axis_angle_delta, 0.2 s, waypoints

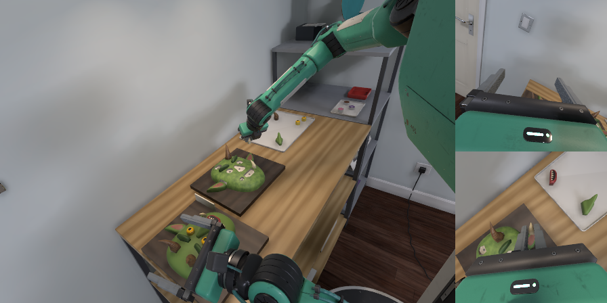R 493 -542 128, 28 -48 -83, -86 -51 0, 14. L 576 93 285, 95 -30 -7, -27 -93 23, 110. Base. Camera 374 339 688, 20 -80 -57, -98 -16 -13

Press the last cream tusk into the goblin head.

right position: 0.5 6.3 0.2; rotation: 0.00 0.00 1.00 14.5; gripper: 0.0
left rotation: 0.83 0.56 -0.03 0.1
base: 0.0 0.0 0.0
